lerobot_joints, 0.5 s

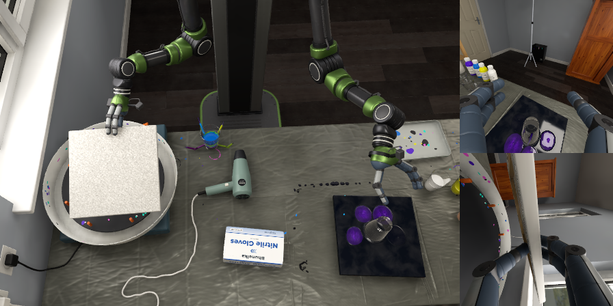R joints 52 -12 126 33 -74 -42, 481 -480 292, 99 -15 1, -1 3 100, 9, tips 0 -18 144, 12 7 146, -12 8 147. L joints 23 24 94 49 -59 59, 772 431 354, 87 36 -34, 38 -93 0, 100, tips 0 59 145, 12 -58 147, -12 -58 147. Torso joints 652. Camera 1154 -88 1469, -44 1 -90, 5 100 -1
{"right_j1.pos": 51.9, "right_j2.pos": -12.4, "right_j3.pos": 125.8, "right_j4.pos": 32.9, "right_j5.pos": -73.9, "right_j6.pos": -41.9, "right_grip.pos": 7, "right_thumb_x.pos": 0.0, "right_thumb_y.pos": -18.2, "right_thumb_z.pos": 143.6, "right_index_x.pos": 11.5, "right_index_y.pos": 7.1, "right_index_z.pos": 146.4, "right_middle_x.pos": -11.5, "right_middle_y.pos": 8.2, "right_middle_z.pos": 146.7, "left_j1.pos": 22.7, "left_j2.pos": 24.0, "left_j3.pos": 93.7, "left_j4.pos": 49.1, "left_j5.pos": -59.0, "left_j6.pos": 59.3, "left_grip.pos": 79, "left_thumb_x.pos": 0.0, "left_thumb_y.pos": 58.7, "left_thumb_z.pos": 145.4, "left_index_x.pos": 11.5, "left_index_y.pos": -58.1, "left_index_z.pos": 146.7, "left_middle_x.pos": -11.5, "left_middle_y.pos": -57.9, "left_middle_z.pos": 147.0, "t1.pos": 651.6}

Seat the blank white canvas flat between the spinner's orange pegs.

{"right_j1.pos": 61.3, "right_j2.pos": -8.4, "right_j3.pos": 113.7, "right_j4.pos": 38.6, "right_j5.pos": -74.8, "right_j6.pos": -54.2, "right_grip.pos": 0, "right_thumb_x.pos": 0.0, "right_thumb_y.pos": -2.2, "right_thumb_z.pos": 139.0, "right_index_x.pos": 11.5, "right_index_y.pos": -18.0, "right_index_z.pos": 130.1, "right_middle_x.pos": -11.5, "right_middle_y.pos": -17.9, "right_middle_z.pos": 130.0, "left_j1.pos": 22.7, "left_j2.pos": 23.9, "left_j3.pos": 93.7, "left_j4.pos": 49.1, "left_j5.pos": -59.0, "left_j6.pos": 59.3, "left_grip.pos": 79, "left_thumb_x.pos": 0.0, "left_thumb_y.pos": 59.0, "left_thumb_z.pos": 145.3, "left_index_x.pos": 11.5, "left_index_y.pos": -58.3, "left_index_z.pos": 146.9, "left_middle_x.pos": -11.5, "left_middle_y.pos": -58.3, "left_middle_z.pos": 146.9, "t1.pos": 651.7}
